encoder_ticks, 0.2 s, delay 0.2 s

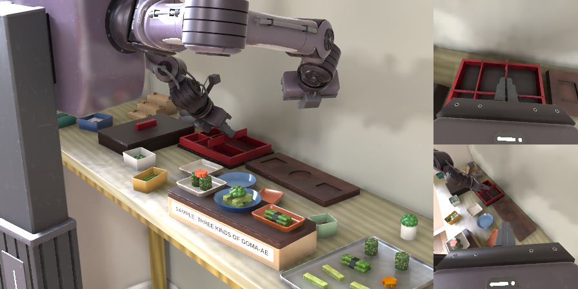R joints 68 123 -82 131 -30 29 -114, 376 -348 265, 53 55 -64, 72 -70 0, 0. L joints 71 27 -107 96 -28 -53 -56, 564 26 58, 70 -10 -71, -15 -99 -1, 2. Torso joints 822. Base. Camera -832 -1171 733, 70 62 -36, 66 -75 -3
2823,3450,1116,3540,1708,2374,747,0,2858,2360,833,3137,1735,1441,1409,2,822,0,0,2048

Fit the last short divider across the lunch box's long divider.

2823,3450,1116,3540,1708,2374,747,0,2860,2360,826,3135,1746,1445,1403,0,822,0,0,2048
